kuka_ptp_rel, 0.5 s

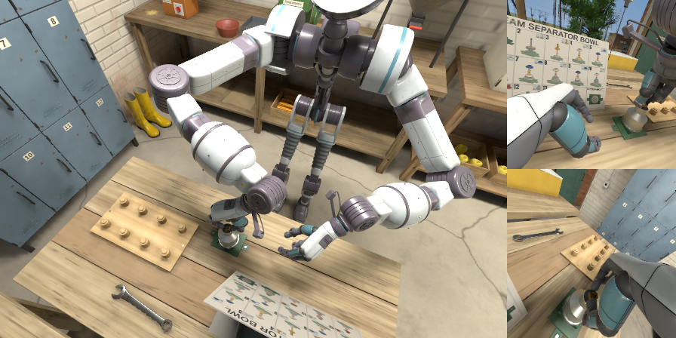R joints 114 28 -102 98 70 -111 148, 719 -117 116, -1 -1 -100, 19 -98 1, 10, tips 24 36 133, 26 77 135, 9 55 81. L joints 54 49 -41 117 52 -47 65, 679 81 93, -1 -70 -71, -100 1 0, 19, tips 21 -30 153, 22 -85 155, 9 -54 93. Torso joints 473. Base. Camera 1013 90 899, -56 -23 -79, -40 92 2

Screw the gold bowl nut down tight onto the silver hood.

R: PTP_REL {A1 5.24, A2 11.25, A3 -6.92, A4 13.58, A5 -17.79, A6 28.64, A7 -41.35}
R: GRIP(14.2)
R: SET_thumb({thumb_x -0.1, thumb_y 1.2, thumb_z -0.1})
R: SET_index({index_x -0.8, index_y 4.1, index_z 1.3})
R: SET_middle({middle_x 0.0, middle_y -0.9, middle_z 10.8})
L: PTP_REL {A1 0.02, A2 -0.01, A3 -0.01, A4 -0.06, A5 0.05, A6 0.02, A7 -0.05}
